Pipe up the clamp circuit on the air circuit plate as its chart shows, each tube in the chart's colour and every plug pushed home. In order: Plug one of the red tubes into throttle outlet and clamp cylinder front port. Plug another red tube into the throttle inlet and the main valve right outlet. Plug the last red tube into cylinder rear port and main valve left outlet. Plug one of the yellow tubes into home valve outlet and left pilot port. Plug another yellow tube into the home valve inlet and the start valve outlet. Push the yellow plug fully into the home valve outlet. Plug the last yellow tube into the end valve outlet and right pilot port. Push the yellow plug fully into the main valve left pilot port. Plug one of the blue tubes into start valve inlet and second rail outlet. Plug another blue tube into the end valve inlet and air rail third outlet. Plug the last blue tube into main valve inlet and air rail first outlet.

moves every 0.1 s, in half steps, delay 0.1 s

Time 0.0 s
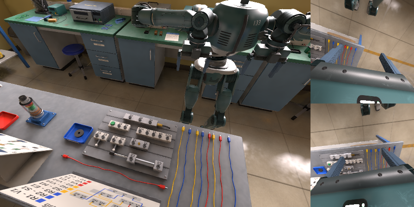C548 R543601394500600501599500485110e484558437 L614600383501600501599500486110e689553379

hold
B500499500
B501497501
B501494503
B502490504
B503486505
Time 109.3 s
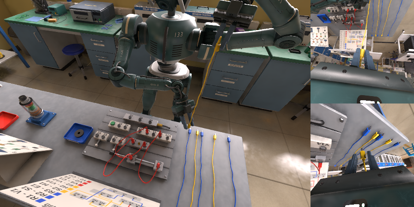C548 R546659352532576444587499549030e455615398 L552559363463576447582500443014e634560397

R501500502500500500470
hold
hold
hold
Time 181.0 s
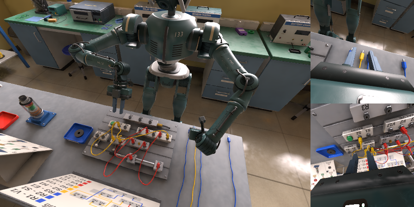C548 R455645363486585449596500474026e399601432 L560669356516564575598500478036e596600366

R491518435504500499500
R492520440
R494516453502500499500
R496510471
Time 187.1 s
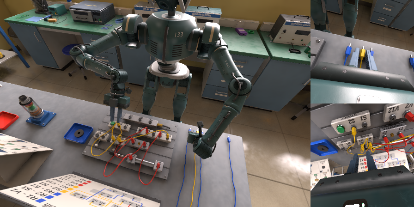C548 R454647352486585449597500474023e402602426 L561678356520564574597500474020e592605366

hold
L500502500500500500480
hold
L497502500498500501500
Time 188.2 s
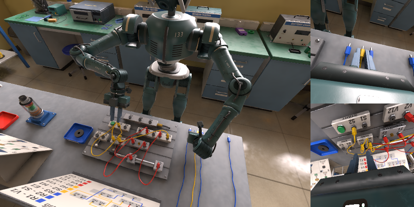C548 R454646352486585449597500474023e403601426 L561678356520564574596500474014e592605366

hold
hold
L498488501
L498474501498500501500
L500454503492502503500
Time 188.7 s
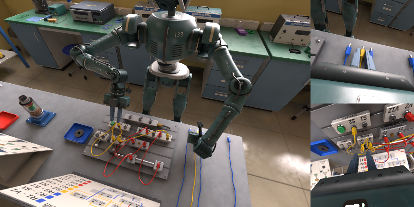C548 R454647352486585449596500474023e403602426 L561677356520564574596500474014e593605366

L501440504487504506500e546448507
L502434506478504511500
L503434508472504512500
L503436508469506515500
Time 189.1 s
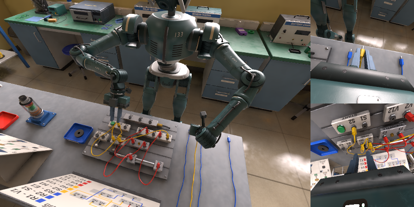C548 R454647352486585449597500474023e403602426 L561665357519573566596502471014e603595368

L502436506467506516500
L502434506469506515500
L503434508469506515500
L500436507467506516500e548468537
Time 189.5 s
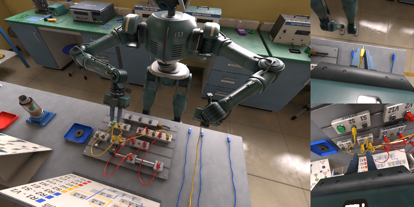C548 R454647352486585449597500474023e403602426 L562650358512589545594505466014e617585375

L500434507469506515500e548470540
L502434506469506515500e543476540
R502500503500500500533 L502434506469506515500
R512498514499496498500 L500434507469506515500
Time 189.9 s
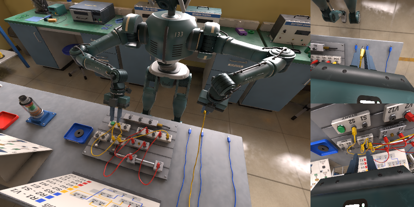C548 R454647352486585449596500474023e403601426 L562635360502598520591507460014e628579384

R523496525497492500500 L500432507467508516500
R539494546497488500500 L502432506467508516500
R556494566500484500500 L501432504469506515500
R563492575502480499500 L499430506469506515500
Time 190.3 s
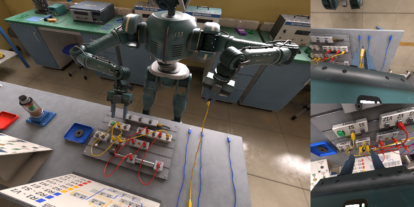C548 R459646358489584447598499479052e402602427 L562620361490599495588507453014e636577393

R566490576505480497500e503496493 L499428506467506516500
R567490575511480495500 L500428503467506516500
R570494568514478492500 L500428500469506515500
R577500546507478495500 L498426497473506514500
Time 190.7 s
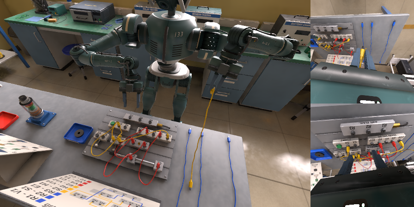C548 R473644375499586449600497494056e403602425 L562604362478593471585504448014e642577401

R585506521494480499500 L496428498475506513500
R593514496484480502500 L498438497480504509500
R597518481480478502500e569520442 L499446496486502508500
R599518474484478502500e576516444 L498452497489502505500
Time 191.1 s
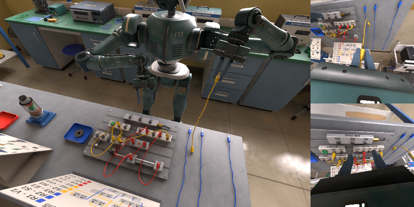C548 R492645380509585448599497511056e413606415 L561588361468584456583502444014e644577405

R601518473488478501500e576516451 L499456498491502504500e500486503
R599518474492478499500e573514461 L499456498492502503500
R598518475494480499500e572514466 L500454500492502503500
R598518475496480498500e572510471 L499450498495500503500
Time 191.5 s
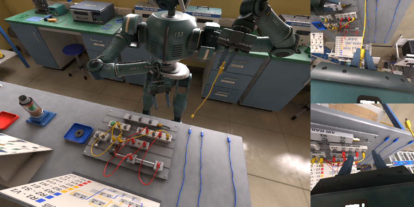C548 R514649374518579442596499528056e430609404 L561577361464579450582501442014e643574405

R598518475496478498500e572508476 L500446500497500502500
R595518475497478500500e569506480 L500442500
R589518477497480500500e567506484 L500442500498500501500
R568512482496486498500e552504490 L500456500
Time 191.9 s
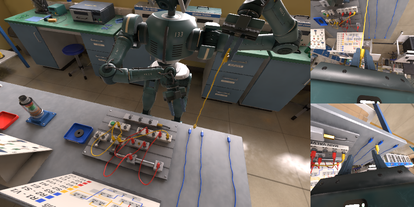C548 R536653369527578443591500542056e446611398 L561565360463577448582500442014e640569402

R544506489497490500500 L500472500
R520504493 L498486501
R505502497
hold
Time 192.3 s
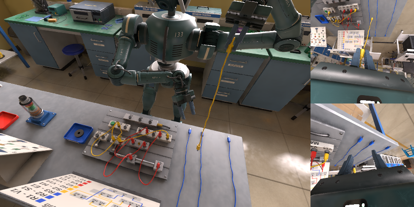C548 R547655366531577444587501550056e455612397 L561558361463577448582500442014e638565400

hold
hold
hold
hold
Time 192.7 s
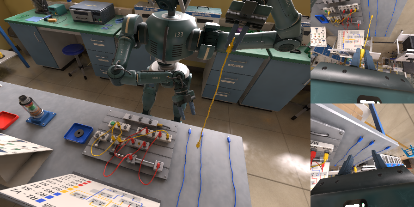C548 R547655366531577444587500550056e455612397 L561558361463577448582500442014e638565400

hold
hold
hold
hold
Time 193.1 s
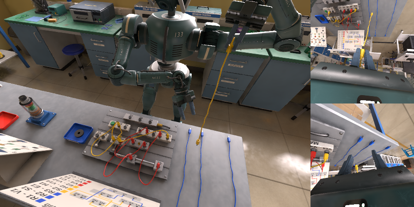C548 R547655366532577444587500550056e455612397 L561558361463577448582500442014e638565400

hold
hold
hold
hold
